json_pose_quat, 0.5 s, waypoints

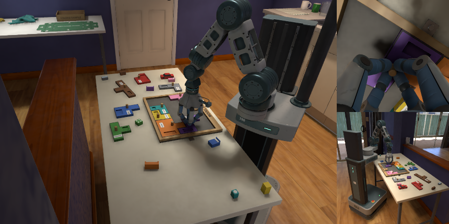R 214 -254 40, 0 0 -100, 61 -79 0, 11, tips 0 -16 158, 15 0 158, 0 15 158, -15 0 159. Base. Camera 1063 204 729, -68 -47 -56, -58 81 3
{"arm": {"position": [0.214, -0.254, 0.040], "rotation": [0.001, 0.947, 0.320, 0.000], "gripper": 0.011, "thumb": [0.000, -0.016, 0.158], "index": [0.015, 0.000, 0.158], "middle": [0.000, 0.015, 0.158], "ring": [-0.015, 0.000, 0.159]}, "base": [0.000, 0.000, 0.000]}

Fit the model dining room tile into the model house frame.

{"arm": {"position": [0.223, -0.262, 0.091], "rotation": [0.001, 0.946, 0.324, 0.000], "gripper": 0.037, "thumb": [0.000, -0.029, 0.157], "index": [0.028, 0.000, 0.158], "middle": [0.000, 0.029, 0.157], "ring": [-0.028, 0.000, 0.158]}}
